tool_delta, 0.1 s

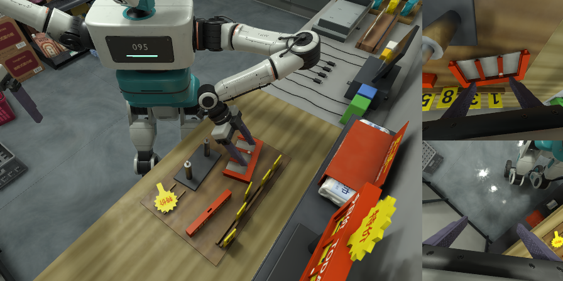R -559 536 488, 0 100 0, 100 0 0, 128. L 128 739 508, 54 82 -22, 38 0 93, 85. Base. Camera 796, 0 80 60, 100 0 0

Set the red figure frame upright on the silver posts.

R500500500 L505500507500501500500
